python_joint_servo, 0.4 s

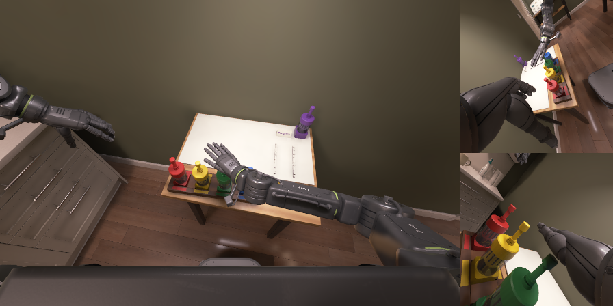R joints 34 33 -78 114 -13 -44 62, 447 40 1003, 37 30 -88, 69 54 48, 25, tips 47 87 63, 22 121 81, 4 129 85, -15 122 82, -33 103 72. L joints -49 98 42 95 130 -68 -74, 437 390 1168, 0 1 -100, -26 97 0, 81, tips 13 10 103, 18 -89 104, 3 -90 105, -11 -90 102, -24 -88 86. Torso joints 898. Base. Head 0 55. Camera 125 1 1558, 57 0 -82, 0 -100 0
right.servo_j([0.601, 0.570, -1.353, 1.985, -0.232, -0.764, 1.089])
right.gripper.move(0.025)
right.move_thumb(0.047, 0.087, 0.063)
right.move_index(0.022, 0.121, 0.081)
right.move_middle(0.004, 0.129, 0.085)
right.move_ring(-0.015, 0.122, 0.082)
right.move_little(-0.033, 0.103, 0.072)
left.servo_j([-0.855, 1.712, 0.731, 1.664, 2.267, -1.188, -1.285])
left.gripper.move(0.081)
left.move_thumb(0.013, 0.010, 0.103)
left.move_index(0.018, -0.089, 0.104)
left.move_middle(0.003, -0.090, 0.105)
left.move_ring(-0.011, -0.090, 0.102)
left.move_little(-0.024, -0.088, 0.086)
torso.move(0.898)
base.move(0.000, 0.000, 0.000)
head.move(0.000, 0.960)

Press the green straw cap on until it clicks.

right.servo_j([0.602, 0.581, -1.358, 1.991, -0.232, -0.765, 1.089])
right.move_index(0.022, 0.120, 0.081)
right.move_ring(-0.015, 0.121, 0.082)
right.move_little(-0.034, 0.104, 0.070)
left.servo_j([-0.854, 1.711, 0.732, 1.665, 2.265, -1.189, -1.282])
